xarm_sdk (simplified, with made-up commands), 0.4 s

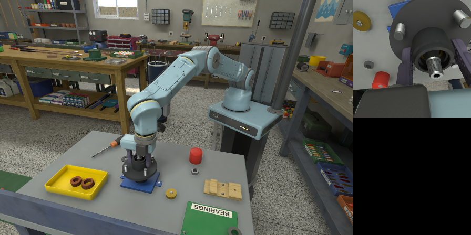R 753 71 90, 1 0 -100, 54 -84 1, 51. Camera 1024 470 505, -63 -63 -46, -72 70 3
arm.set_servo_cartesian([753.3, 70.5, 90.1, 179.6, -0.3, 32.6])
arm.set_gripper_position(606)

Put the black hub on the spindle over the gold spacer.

arm.set_servo_cartesian([753.1, 71.1, 80.9, 179.1, -0.3, 32.6])
arm.set_gripper_position(773)
